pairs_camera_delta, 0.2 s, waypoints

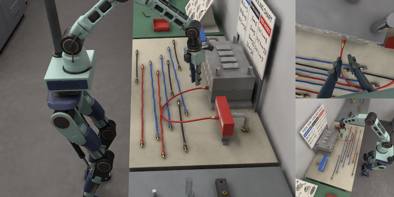R 237 -91 1699, 12 76 63, 48 51 -71, 24. Base. Camera 1095, -3 -79 -61

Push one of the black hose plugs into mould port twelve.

position x=-24 y=+7 z=-12 rotation rx=-0.8 ry=-13.6 rz=-9.4 | base forward=+0 left=+0 turn_left=+0.0
